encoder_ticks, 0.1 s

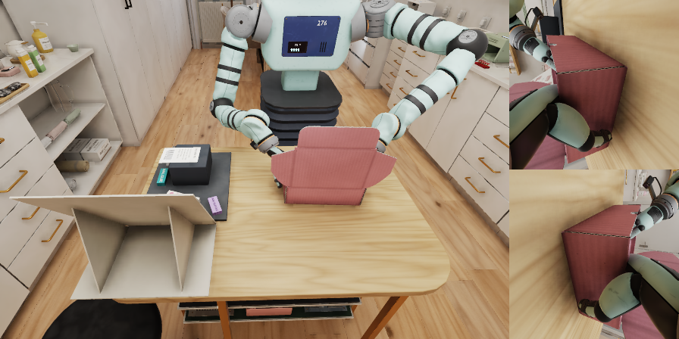R joints 18 18 -18 105 56 -70 -56, 502 -111 25, 67 -6 -74, 5 100 -4, 19, tips 12 26 103, 17 57 105, 4 58 104. L joints 82 51 -112 102 -12 -20 56, 512 100 22, 67 -1 -74, 5 100 4, 19, tips 14 -24 104, 18 -55 105, 3 -55 104. Torso joints 278. Base. Camera 1079 -215 565, -77 2 -64, 3 100 0
2250,2254,1843,3241,2689,1252,1406,19,12,26,103,17,57,105,4,58,104,2978,2626,779,3204,1909,1818,2690,19,14,-24,104,18,-55,105,3,-55,104,278,0,0,2048

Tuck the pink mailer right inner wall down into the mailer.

2248,2256,1844,3235,2692,1264,1391,27,12,20,104,17,60,105,4,59,105,2971,2628,784,3202,1902,1819,2689,27,13,-19,104,18,-58,105,3,-59,105,278,0,0,2048
